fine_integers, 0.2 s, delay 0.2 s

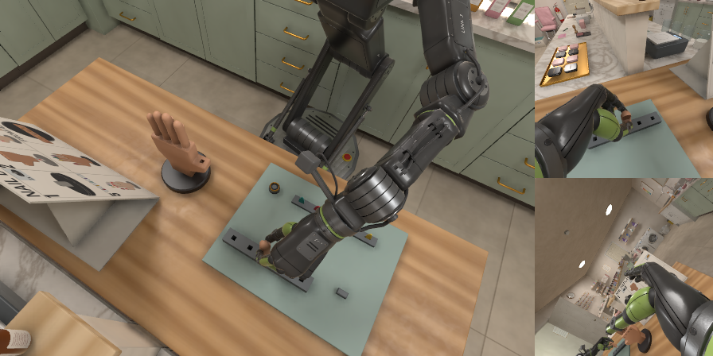R 522 -299 341, 32 93 17, 94 -33 5, 96, tips 15 -12 123, 21 106 124, 4 106 125, -13 107 122, -28 104 102. L 687 351 94, 11 -50 -86, -98 -21 0, 6, tips 15 -32 124, 16 -62 125, 7 -44 64, -10 -41 57, -22 -41 52. Base. Camera 806 459 643, -36 -33 -87, -69 72 1
52169,-29889,34134,-12838,-9650,-15847,9600,1493,-1202,12307,2112,10564,12424,394,10632,12533,-1255,10668,12163,-2815,10436,10223,68706,35143,9429,21347,-17172,5865,643,1516,-3163,12373,1584,-6208,12499,690,-4404,6403,-976,-4113,5713,-2155,-4097,5183,0,0,0

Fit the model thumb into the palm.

52159,-29887,34129,-12828,-9631,-15851,9600,1492,-1200,12307,2113,10562,12425,393,10631,12533,-1256,10666,12164,-2815,10434,10224,67571,28399,13638,21665,-16852,5926,0,1714,-4464,11973,1780,-4910,12099,688,-4481,6322,-1024,-4353,5546,-2173,-4140,5057,5,-7,-1
